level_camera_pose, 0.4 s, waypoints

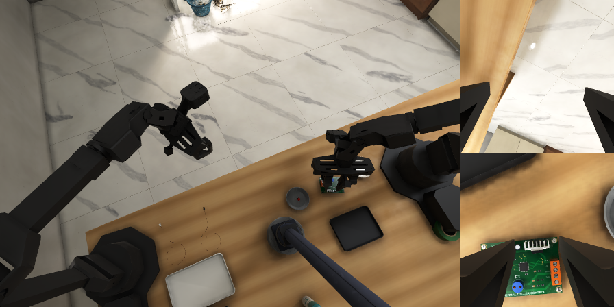R 271 688 157, -2 93 -36, -100 -1 1, 31. L -95 558 248, 42 90 10, -65 22 72, 66. Camera 735, -4 93 36, 100 4 0
R568672289498593464400499501031 L476639312542590510435522572066

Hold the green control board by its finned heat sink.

R568677290500594466400500499031
